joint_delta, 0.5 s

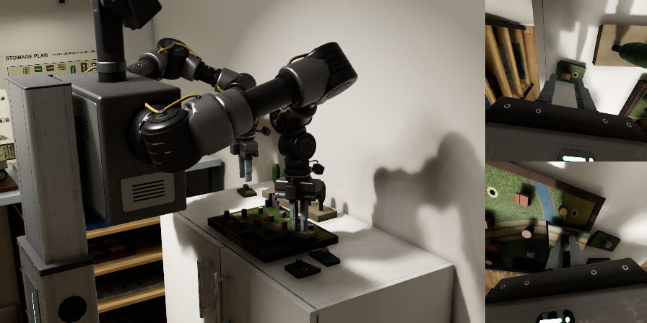R joints 108 5 -126 103 -58 12 -24, 479 -104 855, -3 -10 -99, 49 -87 7, 13. L joints 104 34 -125 85 -63 13 -48, 580 332 858, 0 0 -100, -17 -99 0, 36. Torso joints 689. Base. Camera -431 -1379 1481, 49 83 -28, 86 -51 -3

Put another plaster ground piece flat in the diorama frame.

R485503498494511485495487 L500500500500500500500500 B500500500
